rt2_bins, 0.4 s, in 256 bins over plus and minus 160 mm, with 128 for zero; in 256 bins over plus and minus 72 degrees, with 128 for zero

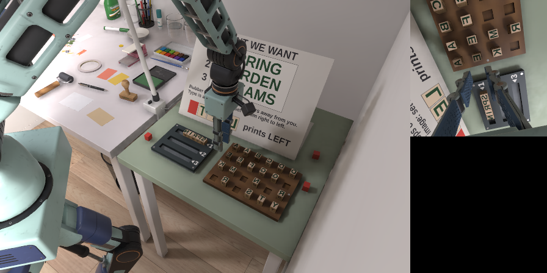R 480 198 68, 0 0 -100, -71 -70 0, 28. Base. Camera 316 -364 673, 14 69 -71, 98 -21 -1

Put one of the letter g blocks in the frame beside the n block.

0 178 73 128 128 128 128 202 128 128 128
